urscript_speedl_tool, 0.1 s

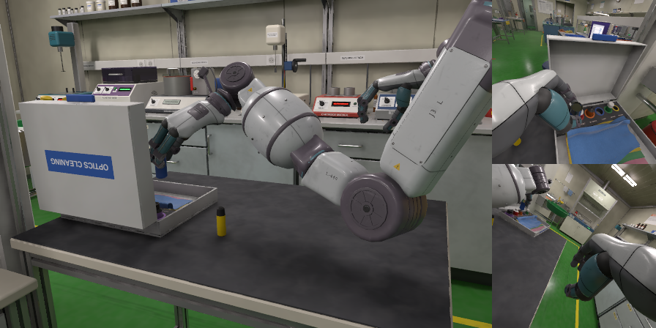R 363 169 1111, -31 94 16, -84 -35 41, 46, tips 21 25 153, 30 91 155, 6 91 155. L -205 210 923, -56 79 25, 44 2 90, 21, tips 22 -36 153, 30 -79 155, 6 -75 154. Base. Camera 377, -1 25 97, 100 3 0

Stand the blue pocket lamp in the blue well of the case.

speedl(in_tool([0.000, 0.000, 0.000, 0.00, 0.00, 0.00]), a=5) # right
rq_move(157) # right
set_thumb([0.000, 0.000, 0.000]) # right
set_index([0.000, 0.000, 0.000]) # right
set_middle([0.000, 0.000, 0.000]) # right
speedl(in_tool([0.086, 0.001, 0.088, 0.00, 0.00, 0.00]), a=5) # left
rq_move(242) # left
set_thumb([0.000, 0.000, 0.000]) # left
set_index([0.000, 0.000, 0.000]) # left
set_middle([0.000, 0.000, 0.000]) # left
set_base([0.000, 0.000, 0.00])
